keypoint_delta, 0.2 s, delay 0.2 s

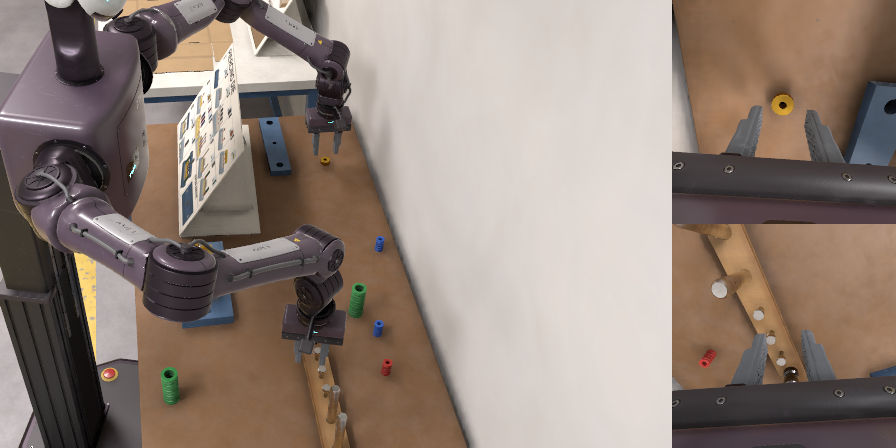R 59 1250 905, 0 100 0, -100 0 8, 34. L 88 1351 1641, 0 100 -1, -98 0 -21, 42. Base. Camera 1401, 6 70 71, 100 -8 0

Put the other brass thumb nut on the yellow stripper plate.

R499500499501499501501499501 L501501503501501500501501500 B500500500
